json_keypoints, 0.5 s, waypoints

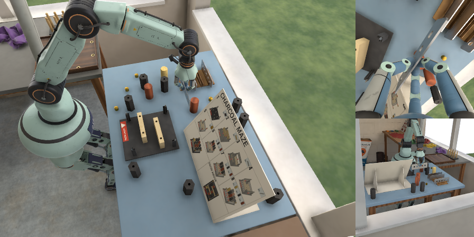R 527 -74 158, 1 6 -100, 100 2 1, 0, tips 0 -9 147, 6 5 146, -6 5 146. Base. Camera 321 -721 932, 14 53 -84, 97 -24 1
{"arm": {"points": [526.6, -81.3, 277.5, 517.2, -74.0, 157.7, 537.5, -73.7, 157.8], "thumb": [0.0, -8.8, 147.2], "index": [5.8, 5.1, 146.2], "middle": [-6.0, 5.1, 146.0]}, "base": [0.0, 0.0, 0.000]}

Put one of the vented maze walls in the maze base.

{"arm": {"points": [445.9, -182.4, 272.4, 435.2, -175.7, 152.7, 455.2, -175.5, 152.6], "thumb": [0.0, 4.2, 140.5], "index": [-5.3, -3.8, 137.9], "middle": [5.7, -3.8, 138.1]}, "base": [0.0, -0.2, 0.000]}
